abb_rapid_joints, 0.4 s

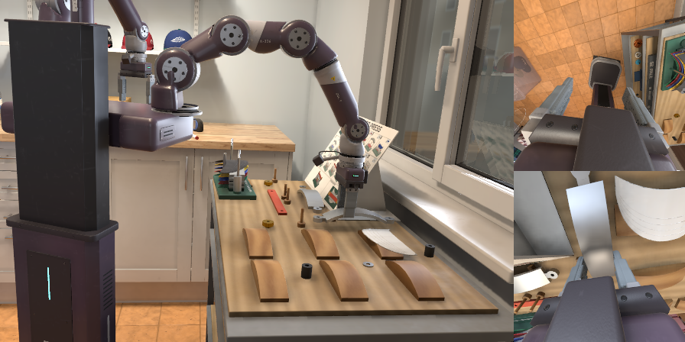R joints 72 56 21 72 0 31 -6, 207 -630 65, 0 0 -100, -91 -41 0, 50. L joints -10 10 18 111 0 41 10, 393 129 290, 0 0 -100, 0 -100 0, 94. Torso joints 849. Base. Camera -1035 -738 455, 93 27 -24, 30 -95 6
T_ROB_R: MoveAbsJ [71.6,56.0,20.8,72.2,0.0,31.2,-5.9], vmax, fine, tool0;
T_ROB_R: g_MoveTo 49.7;
T_ROB_L: MoveAbsJ [-9.8,9.9,17.9,110.8,0.0,41.5,9.8], vmax, fine, tool0;
T_ROB_L: g_MoveTo 94.0;
Set_torso [849.3];
Set_base [0.0,0.0,0.0];

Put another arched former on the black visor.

T_ROB_R: MoveAbsJ [70.6,42.0,19.5,80.3,-0.1,38.3,-7.7], vmax, fine, tool0;
T_ROB_R: g_MoveTo 39.6;
